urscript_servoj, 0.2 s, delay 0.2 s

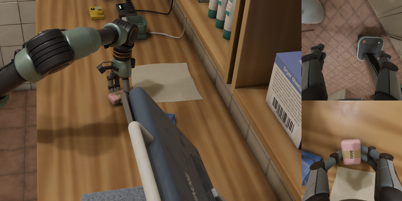R joints -14 133 95 -46 76 120, 446 -466 24, -7 3 -100, 46 89 0, 39, tips 0 -29 145, 12 27 147, -12 28 146. L joints 14 125 138 -55 76 -51, 314 326 18, 0 0 -100, 0 -100 0, 126, tips 0 75 145, 12 -74 147, -12 -74 147. Torso joints 480. Camera -523 -1192 917, 68 42 -60, 55 -84 3
servoj([-0.2468, 2.3240, 1.6573, -0.7976, 1.3314, 2.1009]) # right
rq_move(176) # right
set_thumb([0.000, -0.029, 0.145]) # right
set_index([0.012, 0.027, 0.147]) # right
set_middle([-0.012, 0.028, 0.146]) # right
servoj([0.2429, 2.1802, 2.4015, -0.9641, 1.3205, -0.8958]) # left
rq_move(0) # left
set_thumb([0.000, 0.075, 0.145]) # left
set_index([0.012, -0.074, 0.147]) # left
set_middle([-0.012, -0.074, 0.147]) # left
set_torso([0.480])

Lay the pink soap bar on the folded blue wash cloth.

servoj([-0.1290, 2.2902, 1.6253, -0.8514, 1.4194, 2.1316]) # right
rq_move(206) # right
set_thumb([0.000, -0.015, 0.142]) # right
set_index([0.012, 0.017, 0.144]) # right
set_middle([-0.012, 0.018, 0.144]) # right
servoj([0.2432, 2.1836, 2.4024, -0.9620, 1.3181, -0.8965]) # left
